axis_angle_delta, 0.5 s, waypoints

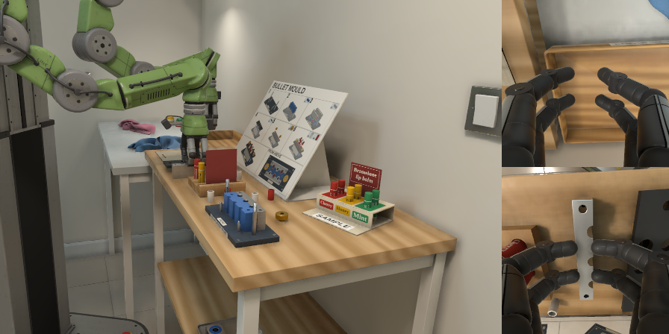R 405 55 32, 0 0 -100, -48 88 0, 13, tips 18 -15 129, 18 14 130, -18 14 130, -18 -15 130. L 336 532 68, 0 0 -100, -43 90 0, 25, tips 18 21 146, 18 -20 146, -18 -20 146, -18 21 147. Base. Camera 698 -1058 346, -11 96 -26, 99 13 4

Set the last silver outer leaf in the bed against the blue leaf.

right position: 0.6 -1.2 4.2; rotation: 0.10 -0.02 -1.00 3.3; gripper: 0.0; thumb: 0.0 1.4 -0.9; index: 0.0 -2.3 -1.5; middle: 0.0 -2.3 -1.6; ring: 0.0 2.4 -1.6
left position: 0.0 0.0 0.0; gripper: 2.5; thumb: 0.0 0.0 0.0; index: 0.0 0.0 0.0; middle: 0.0 0.0 0.0; ring: 0.0 0.0 0.1
base: 0.0 0.0 0.0
